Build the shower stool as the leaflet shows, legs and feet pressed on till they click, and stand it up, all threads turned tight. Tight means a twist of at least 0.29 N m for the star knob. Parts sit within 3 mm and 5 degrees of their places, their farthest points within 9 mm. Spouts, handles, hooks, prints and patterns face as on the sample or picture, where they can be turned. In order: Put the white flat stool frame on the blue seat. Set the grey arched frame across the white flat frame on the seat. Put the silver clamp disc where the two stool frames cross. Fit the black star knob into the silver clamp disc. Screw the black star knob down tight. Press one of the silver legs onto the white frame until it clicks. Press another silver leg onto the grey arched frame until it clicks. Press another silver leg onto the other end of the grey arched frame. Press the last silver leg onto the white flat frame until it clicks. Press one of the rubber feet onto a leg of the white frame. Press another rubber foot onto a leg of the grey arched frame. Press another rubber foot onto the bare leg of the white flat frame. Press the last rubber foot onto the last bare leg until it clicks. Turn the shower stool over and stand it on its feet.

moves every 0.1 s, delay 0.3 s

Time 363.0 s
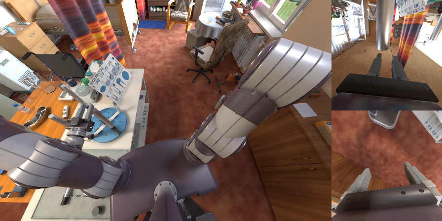C560 R582636325500600499426501567094e547534286 L398620326498497600401490497040e397553268

L458507465477481516500
L459511462476482514500
L462517461476484512500
L465525459475486510500
L467532458473487507500
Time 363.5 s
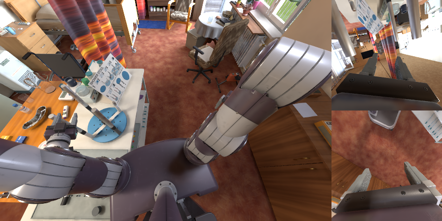C560 R582636325500600499426501567094e547533286 L375623309459527587416452475050e414539254

L469537456473488505500
L473539456474489503500
L476541455474490500500
L479540454475491497500
L481541453476491494500
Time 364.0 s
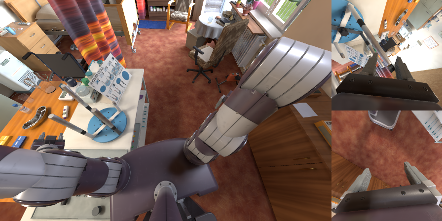C560 R582636325500600500426500567094e547533286 L358636288437551559429432484050e412540252

L483541453478492492500
L486541453480493489500
L489542453482493487500
L491544456486493484500
L493545459490494482500
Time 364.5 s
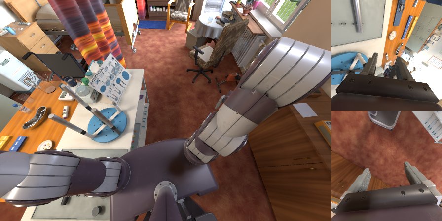C560 R582636325500600500426500567094e547533286 L346661261437575519424435504050e397551249

L494546461494495481500
L494546462496495479500
L494545461496495479500
L495544459495496479500
L496540457490496482500
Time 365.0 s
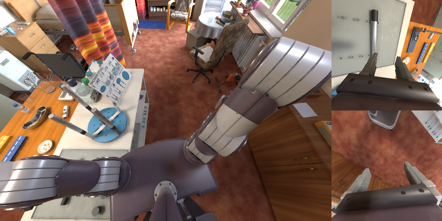C560 R582636325500600500426500567094e547533286 L342682240460592499408460507050e385563243

L495534456485496486500
L495527466486498491500
L496520477488499495500
L498514488
L500509496497500500500
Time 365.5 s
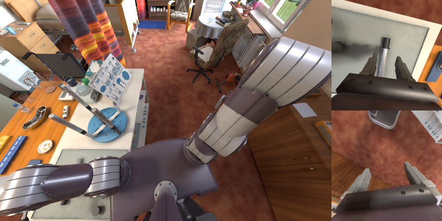C560 R583635325500600500426500567094e548533287 L340705219495599485400495502050e374586234

L501504500
hold
hold
hold
L501504500
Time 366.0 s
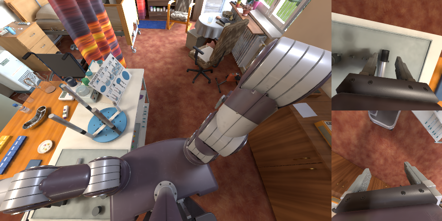C560 R582636325500600500426501567094e548533287 L338712212500597474400500501050e372595234

L502510500
L503518500
L503524500
L502524500499499500500
L501521500
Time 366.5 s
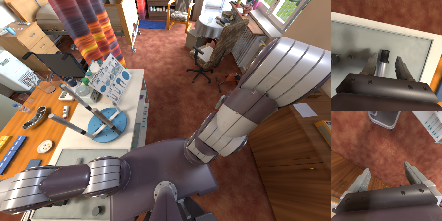C560 R582636325500600500426501567094e548533287 L339715212500597474400500501050e371599234

L501516500
L501512500
L501506500
L501502500
hold
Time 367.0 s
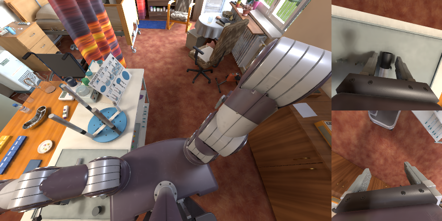C560 R583636325500600500426501567094e548533287 L339727212500596474400500500050e371610234

hold
L500499501500500500460
L500499501500500500460
L501499500500500500468
L501499500
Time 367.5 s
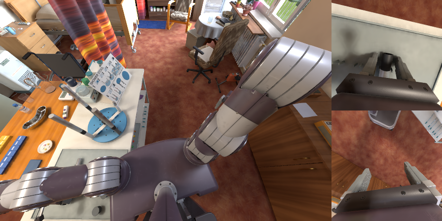C560 R582636325500600500426501567094e548533287 L339728212500596474400500500047e371611234

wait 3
L501495501
L501489501
L501481500
L501475500
L502475500
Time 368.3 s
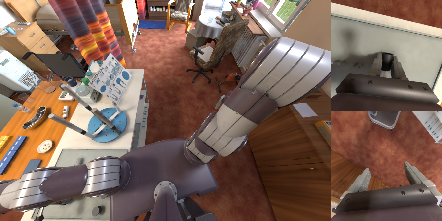C560 R582636325500600500426501567094e548533287 L339728212500596473400500500028e371610234

L502480501
L501488501
hold
L501498500
hold
